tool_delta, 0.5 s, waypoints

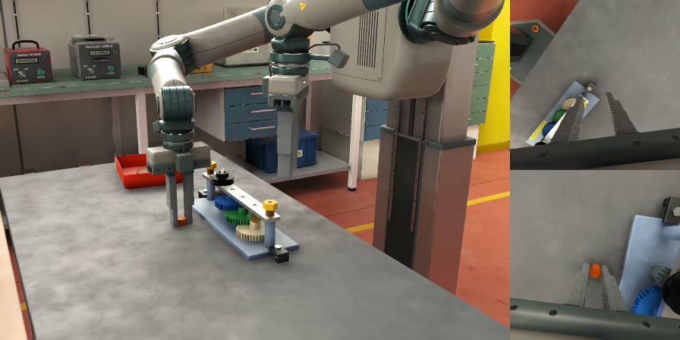R -162 472 1119, 0 100 0, 89 0 46, 22. L 59 291 934, 0 100 0, -24 0 -97, 43. Base. Camera 1286, 0 30 95, 100 0 0

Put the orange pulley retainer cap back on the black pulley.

R502511421500500500478 L500500500 B500500500
